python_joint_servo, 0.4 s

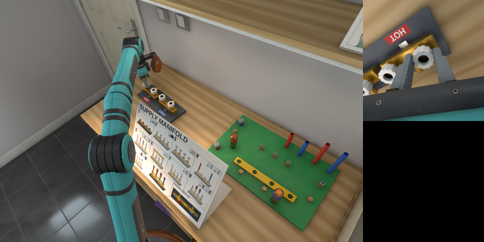R joints -51 28 64 0 87 68, 609 682 83, 0 1 -100, 29 96 0, 33. Base. Camera 269 -177 833, 32 54 -78, 76 -64 -13
arm.servo_j([-0.892, 0.493, 1.125, 0.005, 1.517, 1.183])
arm.gripper.move(0.033)
base.move(0.000, 0.000, 0.000)

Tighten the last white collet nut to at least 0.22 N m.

arm.servo_j([-0.892, 0.496, 1.123, 0.003, 1.521, 2.167])
arm.gripper.move(0.024)
